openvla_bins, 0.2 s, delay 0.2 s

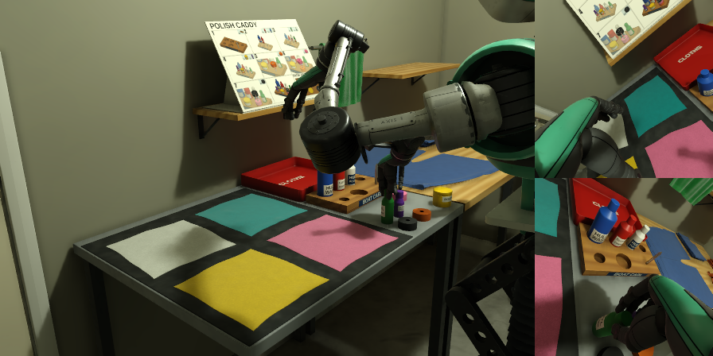R 342 42 1392, 3 95 30, -12 -29 95, 15, tips 15 30 124, 22 59 125, 4 61 125, -12 54 121, -28 56 109. L 114 -155 1227, 3 95 31, 74 18 -65, 96, tips 15 12 123, 21 -106 124, 4 -106 125, -13 -107 122, -28 -104 102. Base. Camera 1365, -3 -95 -30

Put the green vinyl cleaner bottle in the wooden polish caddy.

128 120 125 128 128 128 0 128 128 128 128 128 128 128 128 128 128 128 128 128 128 128 128 128 128 128 128 128 255 128 128 128 128 128 128 128 128 128 128 128 128 128 128 128 128 128 128
